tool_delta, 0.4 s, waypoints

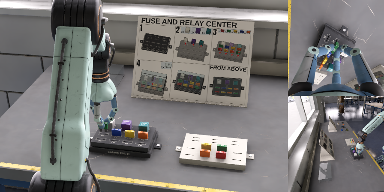R -146 768 1265, 0 100 0, 23 0 97, 3, tips 0 -13 146, 5 6 145, -5 5 145. Base. Camera 844, -1 47 88, 100 3 0

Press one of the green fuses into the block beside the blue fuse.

R500500505500500500520t500525485i475483477m525483477
